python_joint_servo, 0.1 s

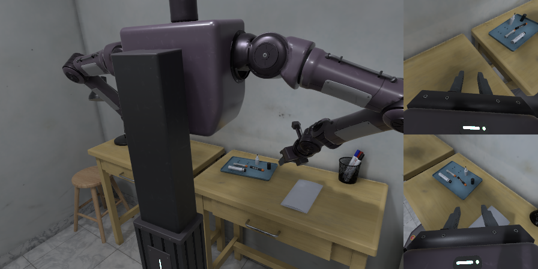R joints -11 74 -36 120 -10 -13 -134, 396 -197 143, 53 48 -70, 71 -70 6, 49. L joints 8 86 -63 103 6 6 -128, 424 360 114, 62 -38 -69, -63 -76 -14, 32. Torso joints 827. Base. Camera -581 -426 656, 79 50 -37, 51 -86 -7
right.servo_j([-0.189, 1.288, -0.636, 2.103, -0.181, -0.226, -2.336])
right.gripper.move(0.049)
left.servo_j([0.144, 1.495, -1.100, 1.792, 0.096, 0.111, -2.237])
left.gripper.move(0.032)
torso.move(0.827)
base.move(0.000, 0.000, 0.000)

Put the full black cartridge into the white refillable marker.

right.servo_j([0.061, 1.053, -0.688, 1.932, -0.520, -0.258, -2.440])
right.gripper.move(0.020)
left.servo_j([0.226, 1.378, -1.065, 1.780, -0.127, 0.071, -2.362])
